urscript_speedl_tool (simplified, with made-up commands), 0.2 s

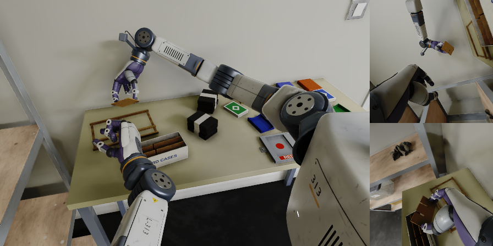R -221 474 725, 12 63 -77, -87 43 22, 62, tips 14 9 124, 24 84 126, 7 87 125, -10 43 56, -22 42 51. L -216 399 445, -92 10 38, -34 27 -90, 7, tips 15 -31 125, 15 -62 125, 7 -44 74, -10 -40 66, -21 -39 60. Base. Camera 671, -2 63 78, 100 3 0

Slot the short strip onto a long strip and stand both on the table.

right: speedl(in_tool([0.077, -0.047, 0.023, 0.06, 0.55, 0.44]), a=5)
right: rq_move(131)
right: set_thumb([0.000, 0.000, 0.000])
right: set_index([0.000, 0.000, 0.000])
right: set_middle([0.000, 0.000, 0.000])
right: set_ring([0.000, 0.000, 0.000])
right: set_little([0.000, 0.000, 0.000])
left: speedl(in_tool([-0.014, -0.041, -0.013, 0.23, -0.21, 0.18]), a=5)
left: rq_move(235)
left: set_thumb([0.000, 0.000, 0.000])
left: set_index([0.000, 0.000, 0.000])
left: set_middle([0.000, 0.000, 0.000])
left: set_ring([0.000, 0.000, 0.000])
left: set_little([0.000, 0.000, 0.000])
set_base([0.000, 0.000, 0.00])
